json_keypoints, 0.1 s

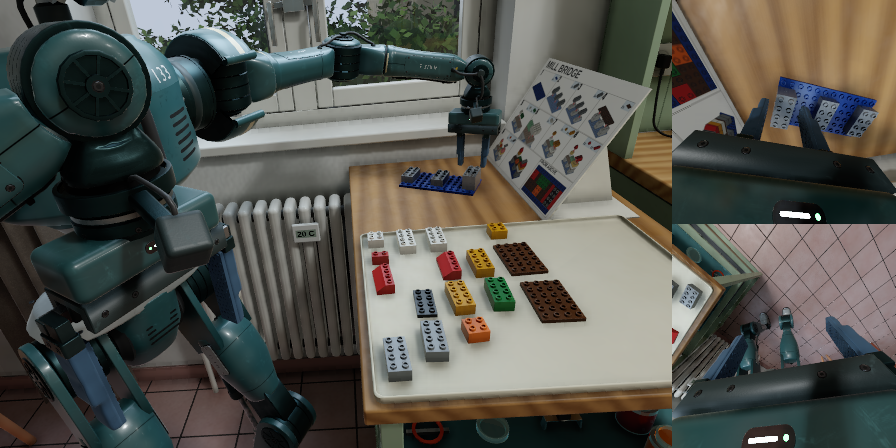R 376 -178 1076, 0 0 -100, 0 -100 0, 110. L 364 679 931, 0 0 -100, -100 -7 0, 42. Base. Camera 636 -314 1315, -50 73 -47, 84 53 -9
{"right": {"points": [376.3, -178.2, 1195.6, 376.3, -113.2, 1075.6, 376.3, -243.2, 1075.7]}, "left": {"points": [363.5, 679.3, 1051.1, 332.5, 677.0, 931.1, 394.7, 681.2, 931.1]}, "base": [0.0, 0.0, 0.000]}

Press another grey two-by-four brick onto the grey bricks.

{"right": {"points": [376.4, -178.3, 1195.4, 376.4, -113.3, 1075.4, 376.4, -243.3, 1075.3]}, "left": {"points": [373.3, 630.8, 1057.8, 342.3, 627.7, 937.8, 404.4, 633.7, 937.8]}, "base": [-0.1, 0.1, 0.000]}
